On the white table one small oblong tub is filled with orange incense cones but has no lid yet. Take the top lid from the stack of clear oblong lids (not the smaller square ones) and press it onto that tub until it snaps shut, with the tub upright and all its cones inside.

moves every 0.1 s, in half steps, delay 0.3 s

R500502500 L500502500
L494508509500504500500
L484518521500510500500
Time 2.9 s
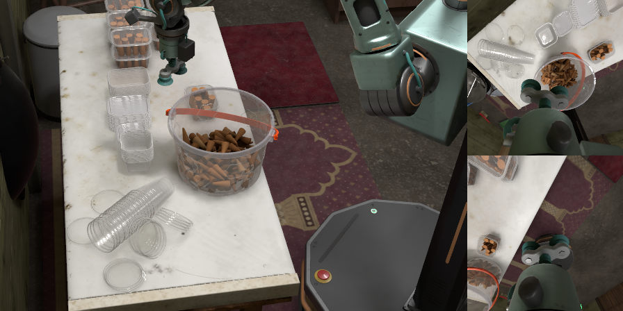C542 R513767700500600500557500582040e582680678 L472747574500600500556500583040e542656576

L473532538500516500500
L463542554500520500500
L459546563500524500500
L459548565500526500500
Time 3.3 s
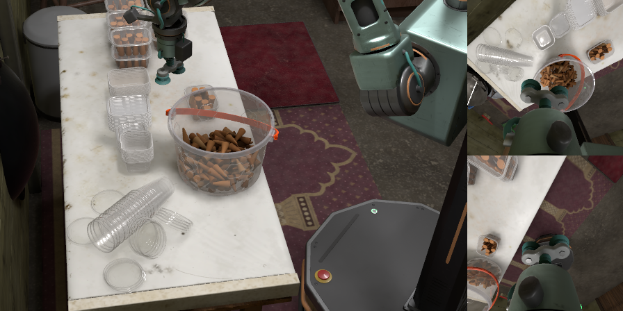C542 R512767700500600500556500583040e582680678 L469750579500600499562500579040e538659578

L458550569502528500500
L459552571502528502500
L458552569502528502500
L458552567500528502500
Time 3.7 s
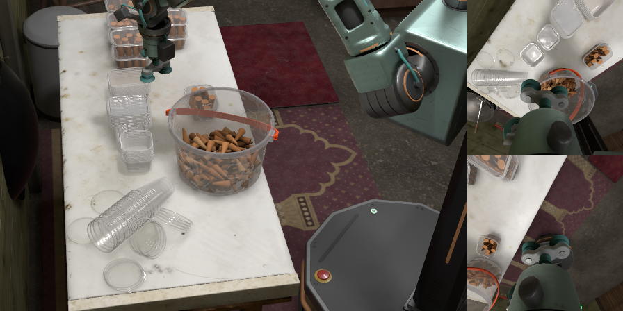C542 R512767700499600500556500583040e582680678 L460760593501600499575500566040e528668584

L458554565500528502500
L458556565500528500500
L459560563502528500500
L460564559502528502500
